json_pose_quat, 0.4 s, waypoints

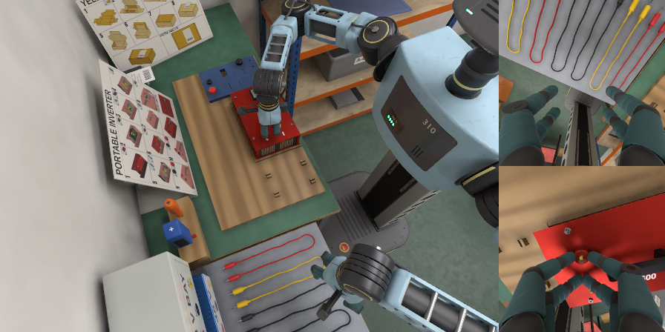R 378 -244 92, -1 0 -100, -27 -96 0, 15, tips 18 -16 130, 19 16 130, -19 7 127, -19 -6 127. L 419 242 183, 0 0 -100, 43 -90 0, 66, tips 18 41 131, 19 -41 131, -19 -41 131, -19 41 131. Base. Camera 578 235 896, -10 -43 -90, -93 36 -6
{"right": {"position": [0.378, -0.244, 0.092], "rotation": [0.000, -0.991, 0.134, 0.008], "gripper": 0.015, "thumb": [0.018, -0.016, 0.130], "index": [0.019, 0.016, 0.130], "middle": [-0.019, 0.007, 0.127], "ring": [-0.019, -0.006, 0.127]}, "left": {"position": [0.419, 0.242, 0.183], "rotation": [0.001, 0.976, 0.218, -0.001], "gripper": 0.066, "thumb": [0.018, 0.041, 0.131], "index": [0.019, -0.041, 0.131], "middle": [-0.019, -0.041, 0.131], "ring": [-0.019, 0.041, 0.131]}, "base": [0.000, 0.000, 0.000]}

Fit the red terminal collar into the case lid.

{"right": {"position": [0.378, -0.244, 0.091], "rotation": [0.000, -0.991, 0.134, 0.009], "gripper": 0.033, "thumb": [0.018, -0.026, 0.130], "index": [0.019, 0.025, 0.130], "middle": [-0.019, 0.020, 0.130], "ring": [-0.019, -0.021, 0.130]}, "left": {"thumb": [0.018, 0.042, 0.131]}}
